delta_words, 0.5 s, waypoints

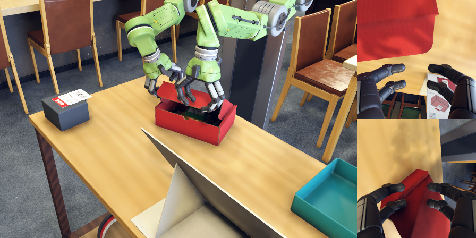R -15 566 1036, 35 90 27, 78 -44 44, 41, tips 19 -29 131, 18 28 131, -18 29 131, -18 -28 131. L 74 504 815, -8 99 -11, 81 -1 -59, 41, tips 19 29 131, 18 -28 131, -18 -28 130, -18 29 131. Base. Camera 672, 2 56 83, 100 -4 0

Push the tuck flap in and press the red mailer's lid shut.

R right 14 down 22 away 24 tipaway 3 tipright 2t500500500i500500500m500498500r500500500 L left 23 down 11 away 38 ccw 7t500500500i500500500m500500500r500500500 B500500500
